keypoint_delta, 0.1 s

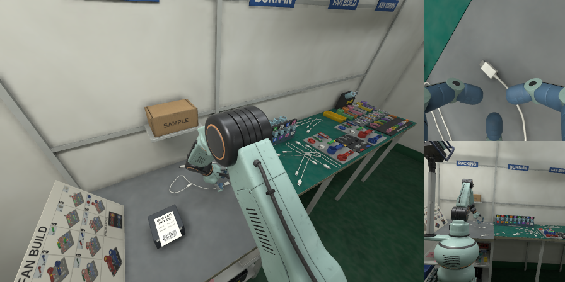R 44 655 551, 42 85 33, -68 53 -51, 28, tips 0 -22 132, 19 11 132, -19 11 132. Base. Camera 731, 0 59 81, 100 0 0

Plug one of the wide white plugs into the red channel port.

R504509505490508492511492508t500509495i489494493m511494493 B500500500
